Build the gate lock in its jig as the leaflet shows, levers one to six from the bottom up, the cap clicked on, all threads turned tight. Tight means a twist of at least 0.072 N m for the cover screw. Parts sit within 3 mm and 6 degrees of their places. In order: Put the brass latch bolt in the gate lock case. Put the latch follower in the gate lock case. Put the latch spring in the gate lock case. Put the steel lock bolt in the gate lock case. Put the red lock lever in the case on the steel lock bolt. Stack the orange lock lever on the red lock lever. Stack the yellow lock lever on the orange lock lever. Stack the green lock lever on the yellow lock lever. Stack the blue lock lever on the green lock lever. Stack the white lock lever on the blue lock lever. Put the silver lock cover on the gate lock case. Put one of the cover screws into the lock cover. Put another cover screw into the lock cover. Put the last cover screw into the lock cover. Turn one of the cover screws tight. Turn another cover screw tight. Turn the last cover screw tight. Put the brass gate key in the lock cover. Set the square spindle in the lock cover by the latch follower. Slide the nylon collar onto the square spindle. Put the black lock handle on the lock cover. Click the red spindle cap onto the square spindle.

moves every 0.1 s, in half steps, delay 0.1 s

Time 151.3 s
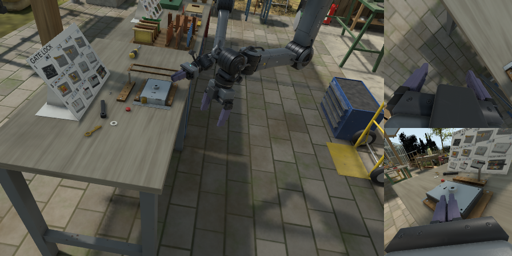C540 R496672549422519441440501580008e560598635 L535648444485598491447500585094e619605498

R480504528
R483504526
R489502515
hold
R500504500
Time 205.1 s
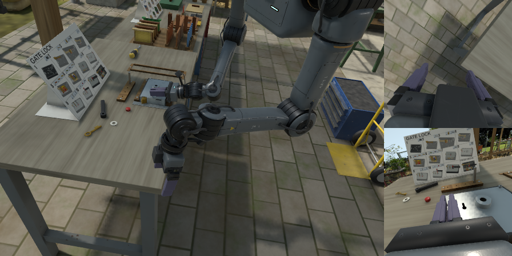C540 R471675520403519514514500599008e564608552 L495657376483598495471500596094e590614406

hold
hold
hold
R500504500
R500506500
hold
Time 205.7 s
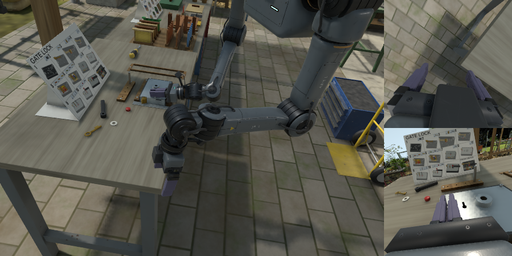C540 R471677520403519514514500599008e563609551 L495657376483598495471500596094e590614406

R501500502500500500512
hold
hold
hold
hold
hold
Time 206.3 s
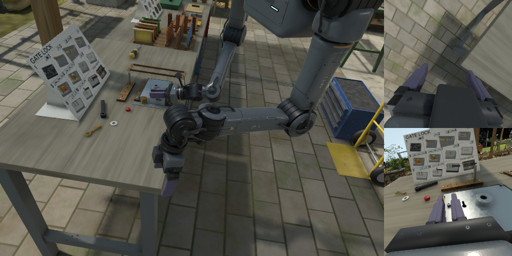C540 R471677520403518514514500599020e563609551 L495657376483598495471500596094e590614406

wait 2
R500488500
R499472498
R500460500
R500454500
R500458500
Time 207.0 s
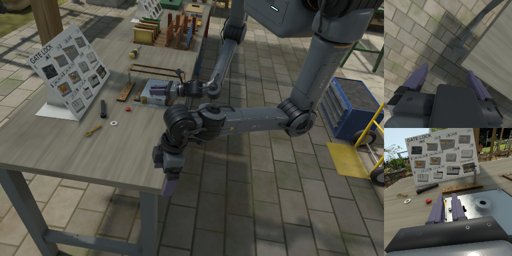C540 R471672520403519514514500599020e564607555 L495657376483598495471500596094e590614406

R500468500
R500484500
hold
R500500500
hold
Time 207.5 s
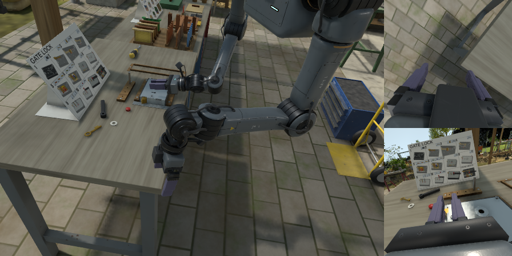C540 R471665520403519514514500599020e565605560 L495657376483598495471500596094e590614406

R500498500
R500490500e497490503 L500490500e500490500
R500476500e496474501 L500474500e500474500
R500464500e497462500 L500462500e500462500
R500462500e502460499 L500462500e500460500
R500472500e502470499 L500472500e500468500
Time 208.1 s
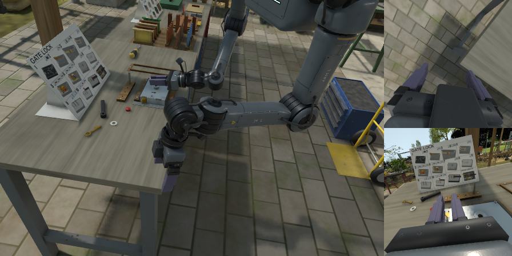C540 R471659520403518514514500599020e564600560 L495651376483598495471500596094e590609406

R500488500 L500488500
hold
hold
hold
hold
B501503500
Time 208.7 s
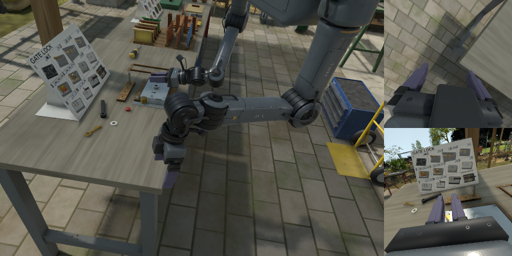C540 R471656520403518514514500599020e564596560 L495648376483598495471500596094e590605406

B506513501
B512527501
B518540501
B521549501
B522552502
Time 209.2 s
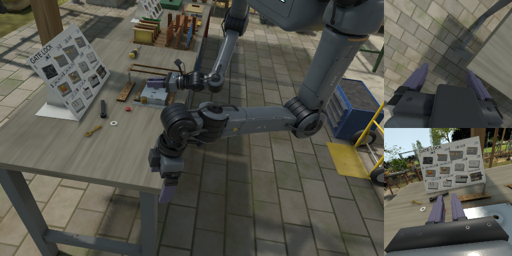C540 R470656506403519513514500599020e563596549 L494648361483598495471500596094e589605394

B521549502
B519542501
B514531500
B508517500
hold
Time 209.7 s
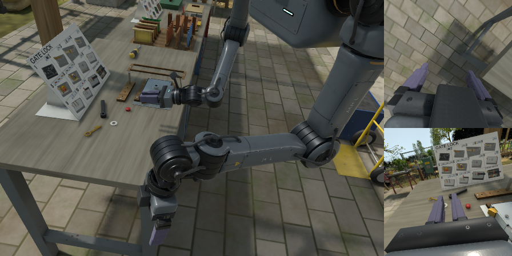C540 R466656479403518513513500599020e559596522 L491648335483598495470500596094e586605368

hold
hold
R500500497
hold
hold
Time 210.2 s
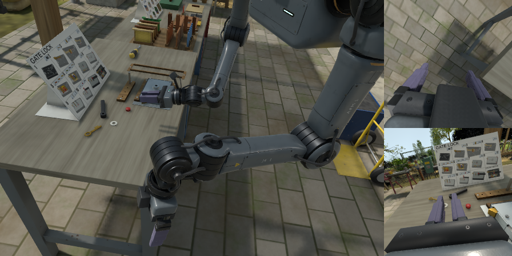C540 R466656480403518513513500599020e559596521 L491648336483598495470500596094e586605367

hold
R501504513502500487500
R500508527503498473500
R501510544504496459500
R503512556506494447500
R506512559505492439500
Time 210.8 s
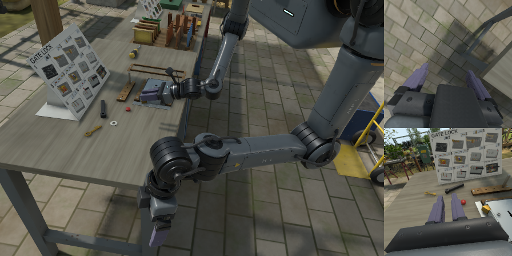C540 R466658485407536512512496599020e558591531 L491648336483598495471500596094e586605367

R506512559504490438500
R508510552504490446500e435400589
R508506543503492455500
R508506536501492459500
R508508536500492460500e445426535
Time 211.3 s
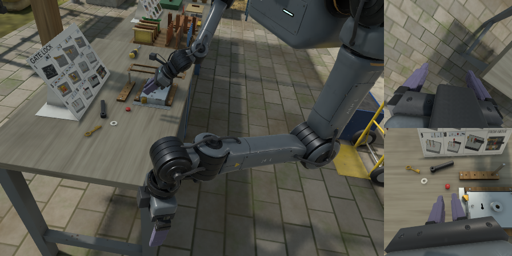C540 R468660500436577508499488599020e544567555 L491648336483598495471500596094e586605367

R509508537500492460500e438436523
R506504540498492462500e441448512
R511508543497490457500e450464504
R512514553498488446500e458494492
R513526555495488443500
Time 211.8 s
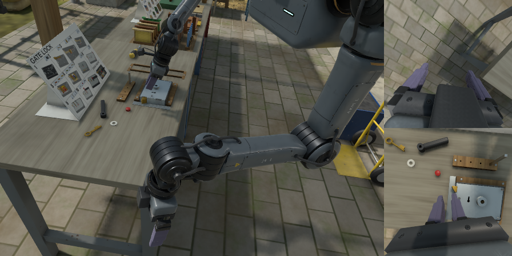C540 R471662510467594504485490598020e530551561 L491648336483598495470500596094e586605367

R512548540495492454500
R510566521495494473500
R507560502497498487500
R502540499
R500520500
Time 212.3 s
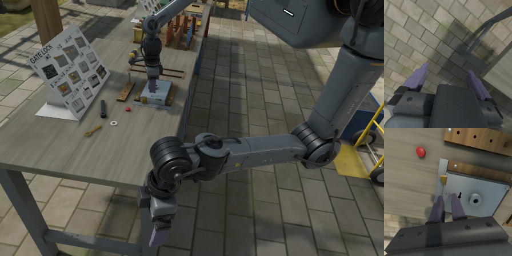C540 R473674520500600500476500597020e524562553 L491648335483598495470500596094e586605367

hold
R500500500
hold
hold
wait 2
R500508500
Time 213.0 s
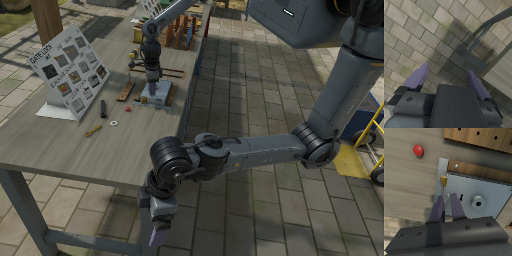C540 R473676520500600500476500597020e524564552 L491648336483598495470500596094e586605367

R499516498
R499518498
R500516500
R500510500
hold
